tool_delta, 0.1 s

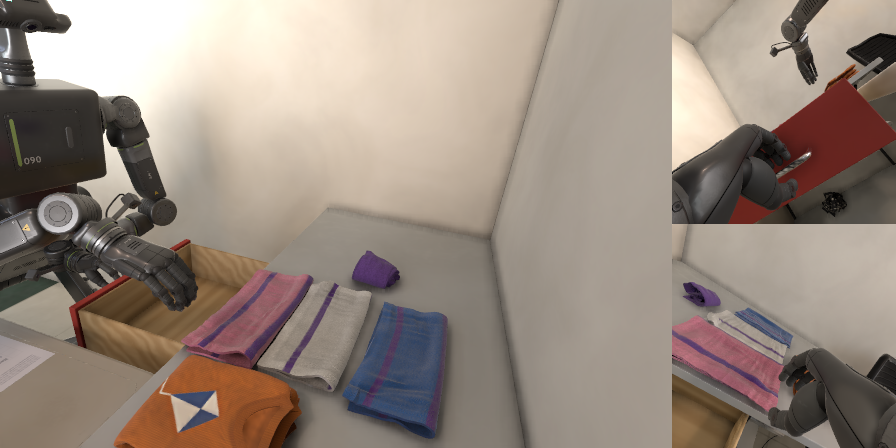R -254 412 558, 36 93 3, 89 -34 -29, 40, tips 15 20 124, 21 74 125, 4 75 125, -13 75 122, -27 77 109. L -531 600 833, 76 60 -25, -58 80 18, 28, tips 15 -26 124, 21 -68 125, 4 -68 125, -12 -68 122, -27 -71 109. Base. Camera 1304, 4 40 92, 100 -9 0

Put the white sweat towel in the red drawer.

R500500500t500501500i500500500m500500500r500499500l500500500 L499498492502501500499t500500500i500500500m500500500r500500500l500500500 B500500500
